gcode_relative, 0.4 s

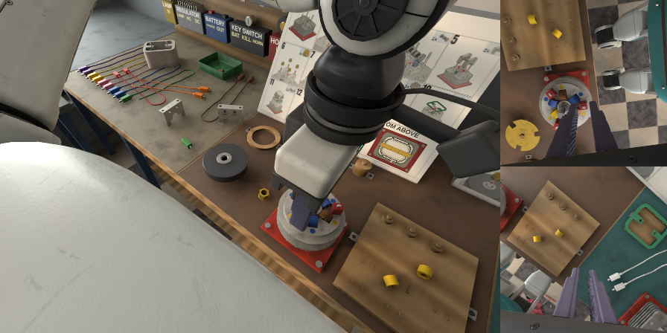R 362 -203 993, 0 0 -100, 48 -88 0, 16. L 300 80 961, 0 0 -100, -100 3 0, 21. Base. Camera 130 47 1253, 50 39 -77, 61 -79 0

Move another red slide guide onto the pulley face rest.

T2 G91 G1 X0.1 Y-0.2 Z-14.7
